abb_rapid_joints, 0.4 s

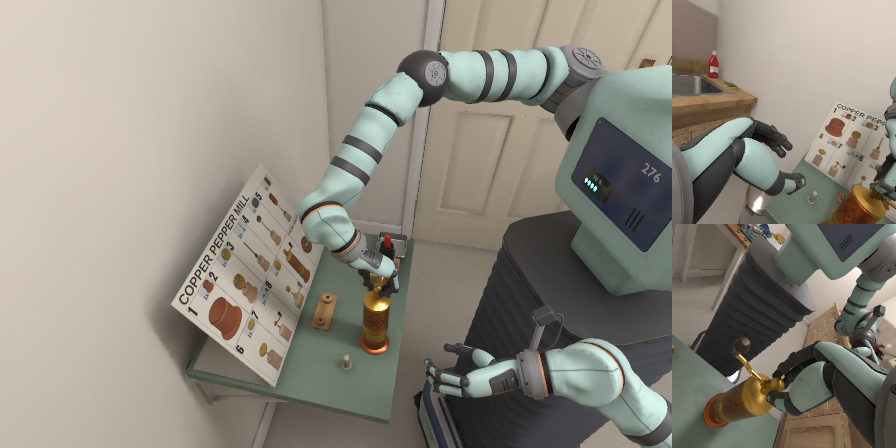R joints 104 21 -128 61 -34 87 26, 447 -42 1054, 0 0 -100, -87 49 0, 12, tips 13 25 104, 20 52 105, 5 49 105. L joints 0 37 -26 139 20 -63 122, 393 132 1086, 44 -77 -47, -87 -50 0, 32, tips 13 -17 105, 20 -62 105, 6 -61 105. Torso joints 390. Base. Camera 595 397 1686, -12 -70 -70, -98 20 -3
T_ROB_R: MoveAbsJ [103.9,21.3,-128.2,61.4,-33.5,87.5,25.6], vmax, fine, tool0;
T_ROB_R: g_MoveTo 12.4;
T_ROB_R: Set_thumb [12.7,25.4,103.8];
T_ROB_R: Set_index [20.2,51.6,105.2];
T_ROB_R: Set_middle [4.7,49.2,104.6];
T_ROB_L: MoveAbsJ [-0.5,37.5,-25.8,138.6,19.6,-63.0,122.3], vmax, fine, tool0;
T_ROB_L: g_MoveTo 32.2;
T_ROB_L: Set_thumb [12.7,-16.8,104.6];
T_ROB_L: Set_index [20.0,-61.7,105.3];
T_ROB_L: Set_middle [5.7,-61.3,105.0];
Set_torso [389.6];
Set_base [0.0,0.0,0.0];

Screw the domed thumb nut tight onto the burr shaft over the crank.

T_ROB_R: MoveAbsJ [103.9,21.4,-128.2,61.4,-33.5,87.5,25.7], vmax, fine, tool0;
T_ROB_R: g_MoveTo 22.1;
T_ROB_R: Set_thumb [12.9,18.1,103.9];
T_ROB_R: Set_index [20.1,59.1,105.3];
T_ROB_R: Set_middle [4.7,57.6,104.8];
T_ROB_L: g_MoveTo 32.1;
T_ROB_L: Set_thumb [12.8,-16.9,104.6];
T_ROB_L: Set_index [20.0,-61.9,105.3];
T_ROB_L: Set_middle [5.9,-61.3,105.3];
Set_base [-0.1,0.0,0.0];
